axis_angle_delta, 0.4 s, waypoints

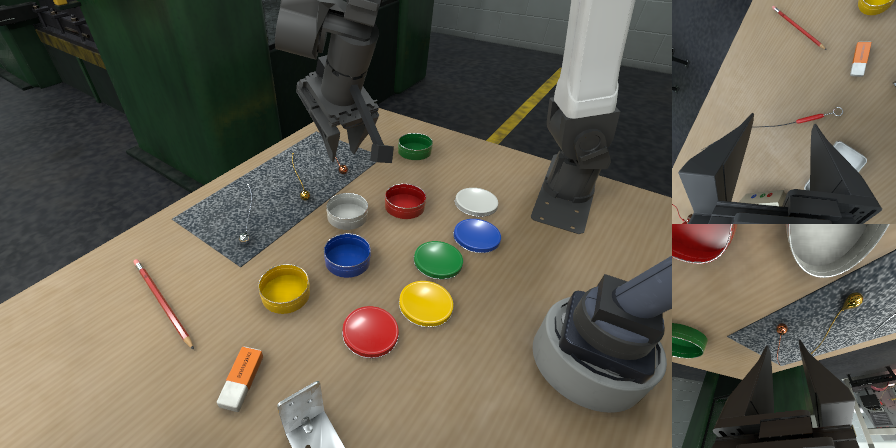R 385 -170 896, 38 -21 -90, 46 89 -1, 38. L 334 347 987, 47 -28 -84, -88 -25 -41, 75. Camera 96 298 1230, 41 -62 -67, -85 -52 -4

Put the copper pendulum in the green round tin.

right position: 0.1 0.0 -2.7; rotation: 0.33 0.26 -0.91 0.2
